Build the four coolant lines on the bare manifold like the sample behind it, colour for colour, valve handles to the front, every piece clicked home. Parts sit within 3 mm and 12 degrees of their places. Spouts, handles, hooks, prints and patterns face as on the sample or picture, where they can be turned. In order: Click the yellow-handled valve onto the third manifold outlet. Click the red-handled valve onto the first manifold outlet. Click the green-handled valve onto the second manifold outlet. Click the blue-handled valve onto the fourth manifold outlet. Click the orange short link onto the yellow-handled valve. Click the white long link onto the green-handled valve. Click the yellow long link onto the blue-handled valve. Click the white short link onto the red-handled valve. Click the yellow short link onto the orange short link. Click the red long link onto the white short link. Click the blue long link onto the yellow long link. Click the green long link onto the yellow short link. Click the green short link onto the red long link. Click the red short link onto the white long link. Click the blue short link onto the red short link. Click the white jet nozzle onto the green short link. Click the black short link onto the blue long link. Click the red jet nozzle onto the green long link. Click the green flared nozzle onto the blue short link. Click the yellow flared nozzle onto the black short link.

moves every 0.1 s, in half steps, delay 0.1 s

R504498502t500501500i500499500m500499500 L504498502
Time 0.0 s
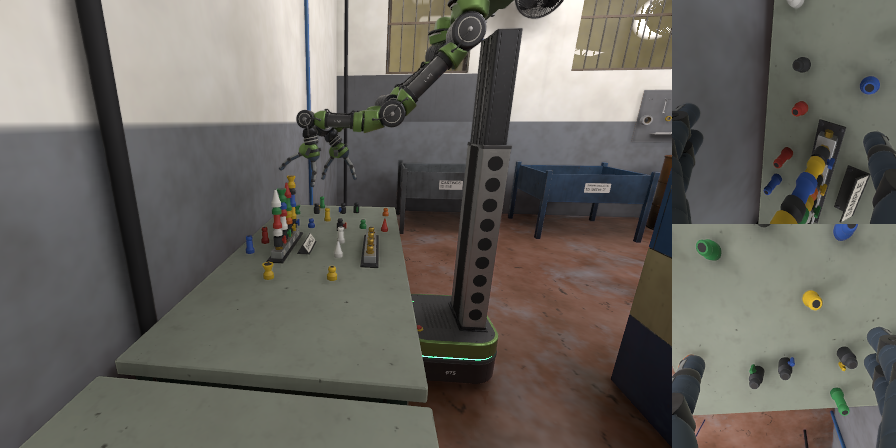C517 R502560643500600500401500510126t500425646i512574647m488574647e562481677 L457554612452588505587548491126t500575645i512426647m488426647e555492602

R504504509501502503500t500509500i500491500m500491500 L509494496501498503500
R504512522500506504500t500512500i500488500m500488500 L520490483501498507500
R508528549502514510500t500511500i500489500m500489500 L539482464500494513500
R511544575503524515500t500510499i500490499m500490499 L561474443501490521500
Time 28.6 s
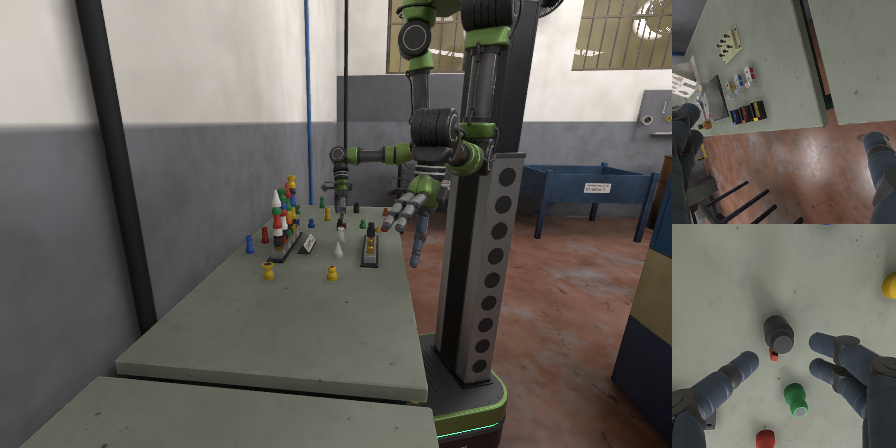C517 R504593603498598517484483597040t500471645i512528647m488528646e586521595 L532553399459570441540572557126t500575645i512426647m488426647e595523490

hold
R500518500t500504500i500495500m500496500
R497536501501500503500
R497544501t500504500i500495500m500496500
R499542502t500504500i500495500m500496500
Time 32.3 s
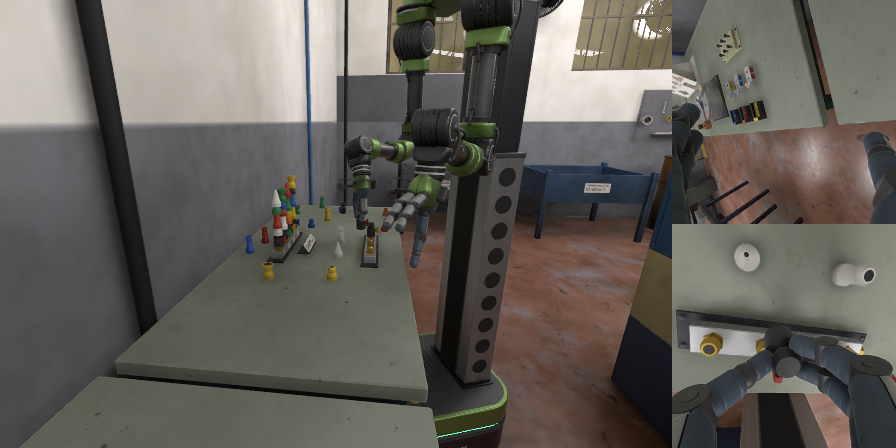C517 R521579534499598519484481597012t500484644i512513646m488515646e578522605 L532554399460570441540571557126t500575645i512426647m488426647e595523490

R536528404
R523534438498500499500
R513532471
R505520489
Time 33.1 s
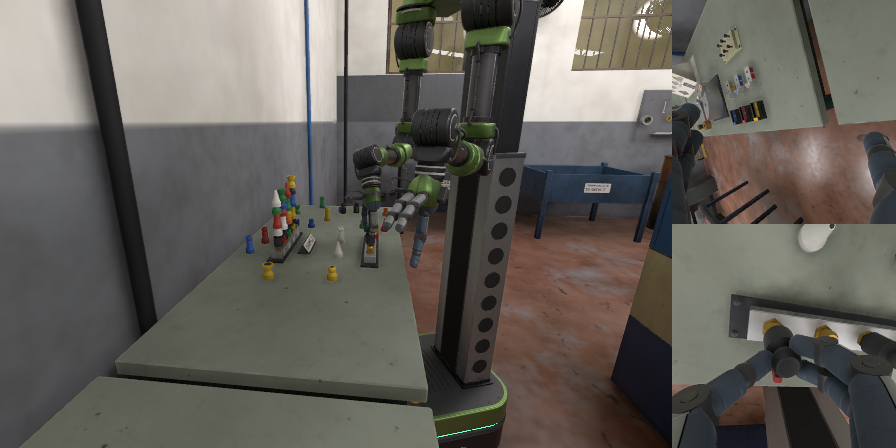C517 R527585517500598519484482597013t500484644i512513646m488515646e571523597 L532554398459570441540572557126t500575645i512426647m488426647e595523490

hold
R501506503497498501500
R503514504
R503524504497498501500
R503530504497498501500
R501534503
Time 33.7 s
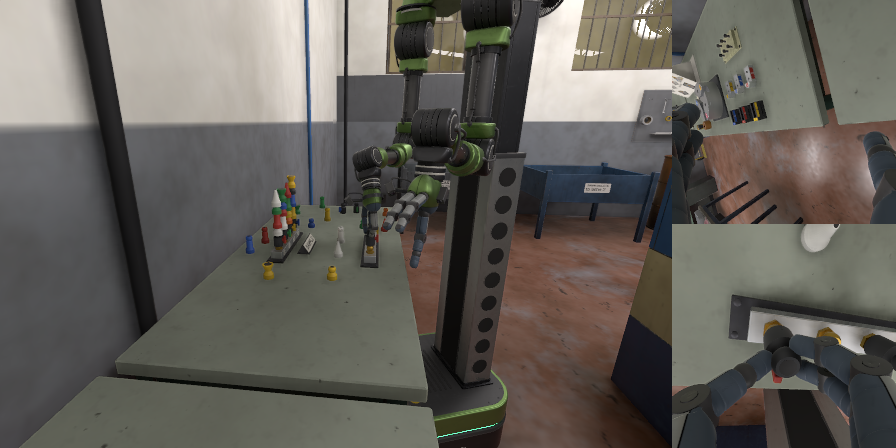C517 R527587517500598518483483597013t500484644i512513646m488515646e571523597 L532554398459570441540571557126t500575645i512426647m488426647e595523490

R501534503
R501534503
R503532504t500517493i500486494m500485494
R502532505t500520491i500483493m500484494
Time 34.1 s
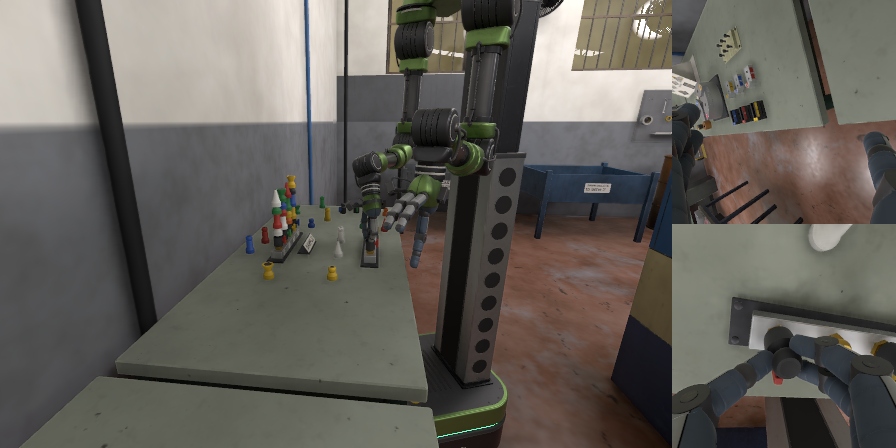C517 R527591517500599517483484597012t500485644i512513646m488515645e571522597 L532553398459570441540572557126t500575645i512426647m488426647e595522490

R502530505t500521490i500481493m500482493
R502520505
R501508507
R501500507
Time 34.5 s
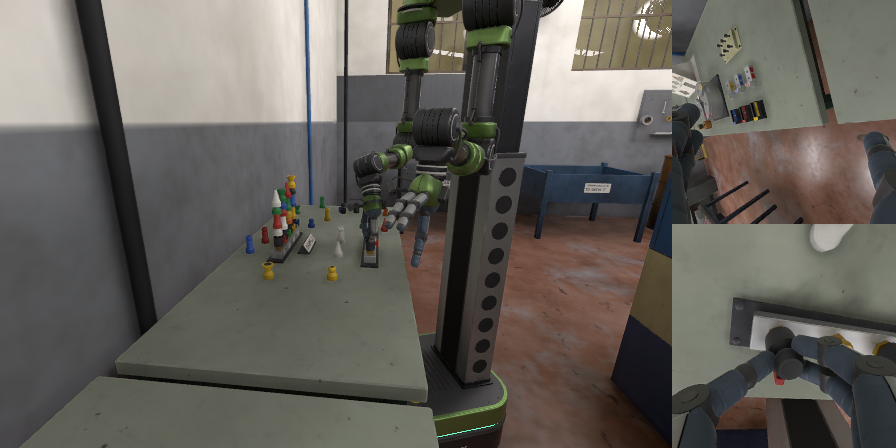C517 R527591517499599517483483597013t500486643i512515645m488516645e571522596 L532553399459570441540572557126t500575645i512426647m488426647e595522490

R501496507
R502494505
hold
hold
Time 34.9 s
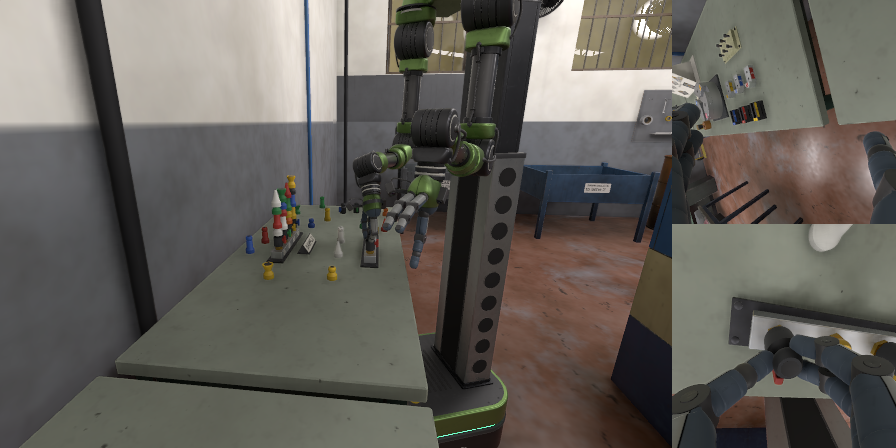C517 R527591517500599517482483597012t500485643i512513646m488516646e571523597 L532554398459570441540571557126t500575645i512426647m488426647e595523490

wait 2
R503498504t500517492i500487494m500487495
R503500504t500506498i500495499m500495499
Rt500499500i500501500m500501500
Rt500498500i500502500m500502500
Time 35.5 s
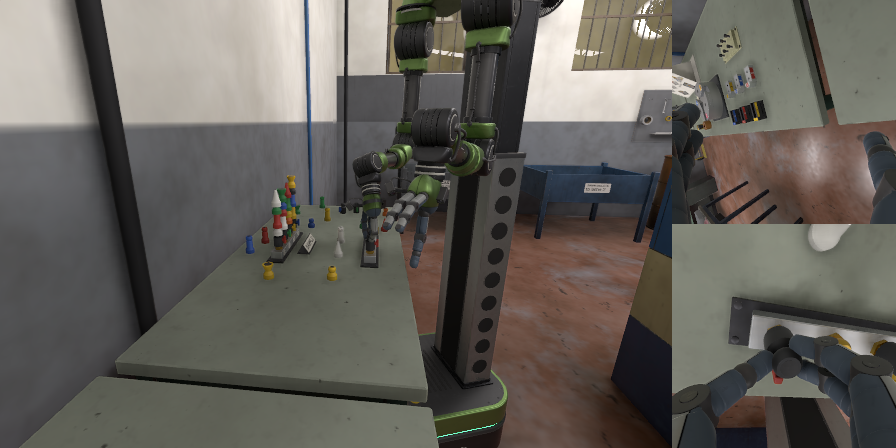C517 R527591517500599517483484597013t500484644i512513646m488516646e571523597 L532554398459570441540571557126t500575645i512426647m488426647e595523490

Rt500497500i500503500m500503500
R502498501t500496500i500504500m500504500
R502484501t500488501i500514500m500511500
R500468504t500486501i500513500m500509500
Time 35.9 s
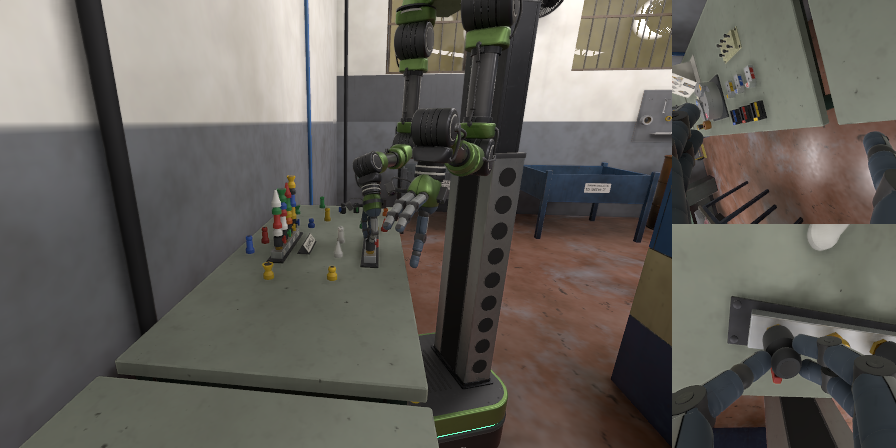C517 R527591517500599517482483597019t500481644i512516646m488519646e571523597 L532554398459570441540571557126t500575645i512426647m488426647e595523490

R493454519500502500500t500492501i500509500
R483450538500506500500t500498501
R468458571500512500500
R452470601502516501500
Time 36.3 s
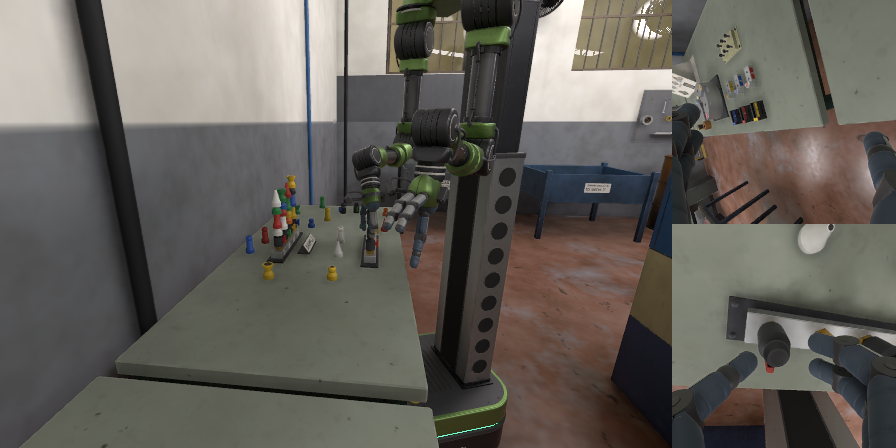C517 R526585519500599517483483597040t500470645i512528646m488527646e572523599 L532554398459570441540571557126t500575645i512426647m488426647e595523490

R443484628502520501500
R440492638502520501500
R441500645502522501500
R443504646504524502500
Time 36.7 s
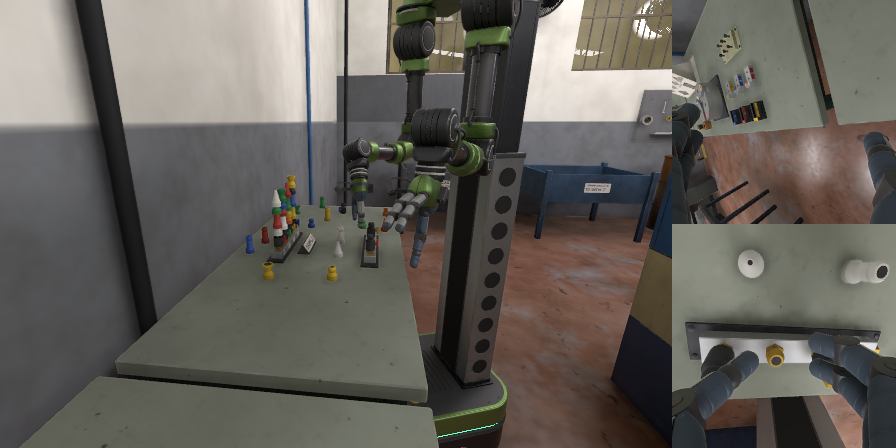C517 R517581537502599517493483598040t500471645i512528646m488528646e579522604 L532553398459570441540572557126t500575645i512426647m488426647e595523490

R448506649504524502500
R453506649504526502500
R462508653502526501500
R468508654502526501500
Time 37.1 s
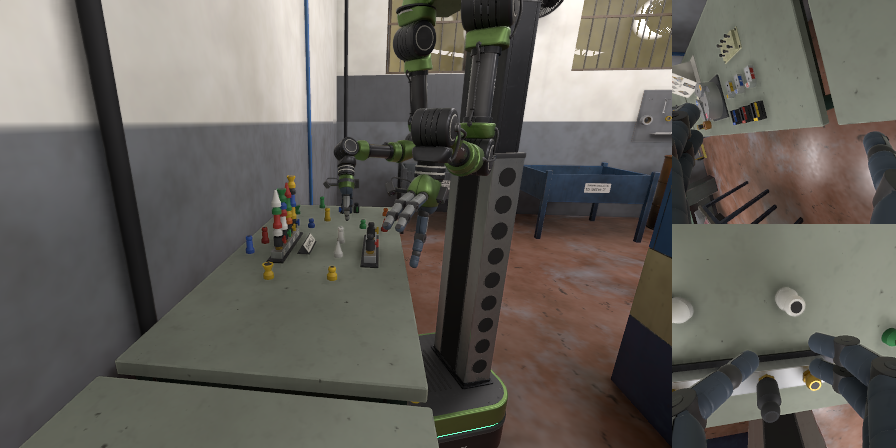C517 R508582561504598517507483598040t500471645i512528646m488528646e586521604 L532553398459570441540572557126t500575645i512426647m488426647e595523490

R476510656504528502500
R485510656504528502500
R493510658504530502500
R502508658502530501500
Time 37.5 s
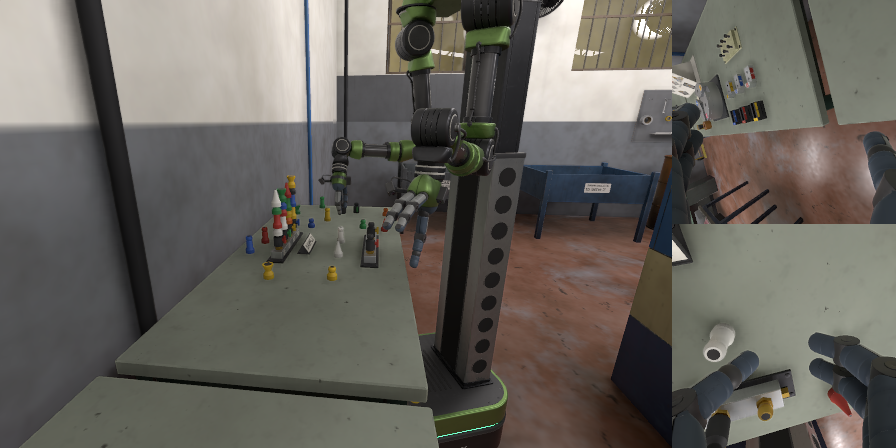C517 R503584586506598517522482596040t500471645i512528646m488528646e590521599 L532553399459570441540572557126t500575645i512426647m488426647e595523490

R511508658502530501500
R518508658502530501500
R525508657502532501500
R532508656502532501500
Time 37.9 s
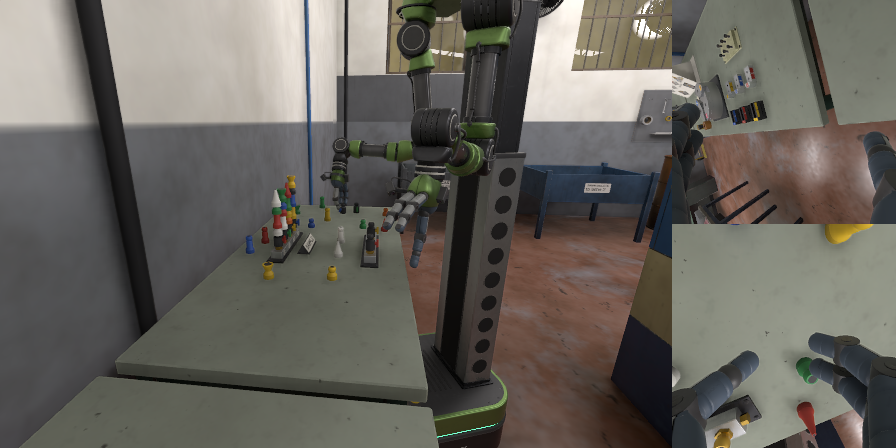C517 R504585612509598515538483591040t500471645i512528646m488528646e588521592 L532553399459570441540572557126t500575645i512426647m488426647e595523490

R540506655502532501500
R545506653502532501500
R549506653503532499500
R553506651503532499500
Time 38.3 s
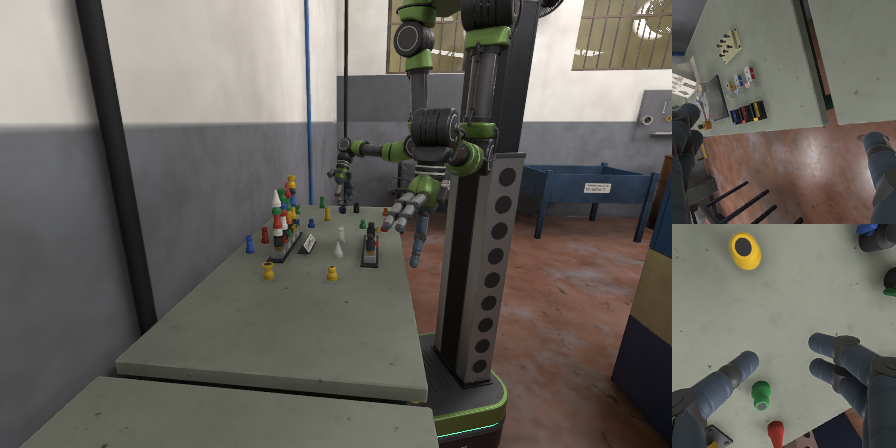C517 R510586637510599513554483582040t500471645i512528646m488528646e580522590 L532553399459570441540572557126t500575645i512426647m488426647e595523490

R556506650503530499500
R557510648502530501500
R555518638502528501500
R549526619503526499500
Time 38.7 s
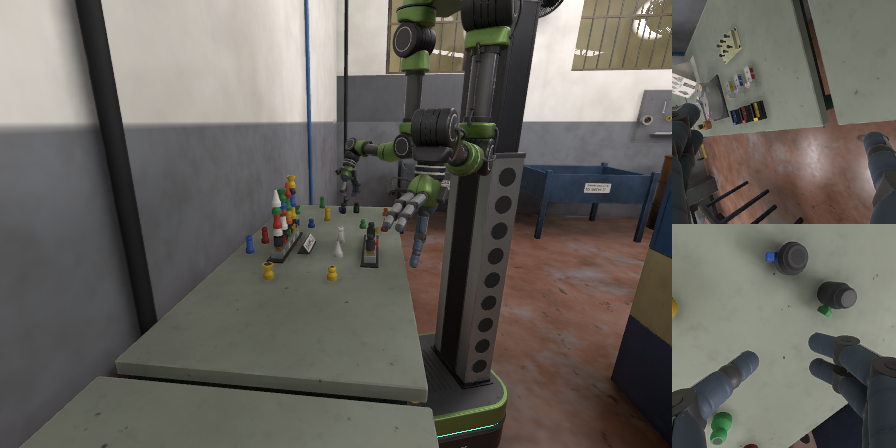C517 R518587661512599511568483572040t500471645i512528646m488528646e572523597 L532553399459570441540572557126t500575645i512426647m488426647e595523490

R537532586503518499500
R523532552503512499500
R512524524
hold
